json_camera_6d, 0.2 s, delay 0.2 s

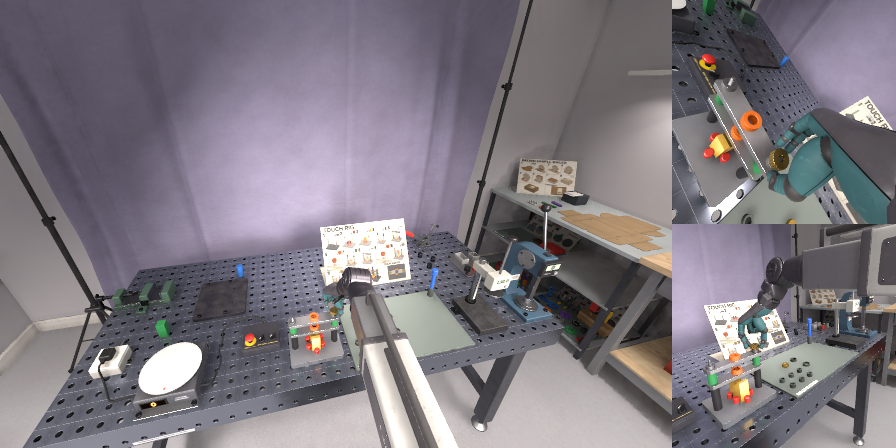R -7 297 936, 7 87 49, -60 -36 71, 35, tips 15 23 122, 24 72 123, 6 72 123, -8 31 78, -18 32 70. Base. Camera 1720, 0 -88 -47
{"arm": {"position": [-0.007, 0.297, 0.936], "rotation": [-0.797, 0.345, -0.496, -0.600, -0.359, 0.715], "gripper": 0.035, "thumb": [0.015, 0.023, 0.122], "index": [0.024, 0.072, 0.123], "middle": [0.006, 0.072, 0.123], "ring": [-0.008, 0.031, 0.078], "little": [-0.018, 0.032, 0.070]}, "base": [0.000, 0.000, 0.000]}

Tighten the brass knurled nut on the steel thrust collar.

{"arm": {"position": [-0.007, 0.296, 0.935], "rotation": [-0.198, 0.516, -0.833, -0.980, -0.093, 0.176], "gripper": 0.034, "thumb": [0.015, 0.023, 0.122], "index": [0.024, 0.072, 0.123], "middle": [0.006, 0.072, 0.123], "ring": [-0.008, 0.031, 0.078], "little": [-0.018, 0.033, 0.070]}, "base": [0.000, 0.000, 0.000]}
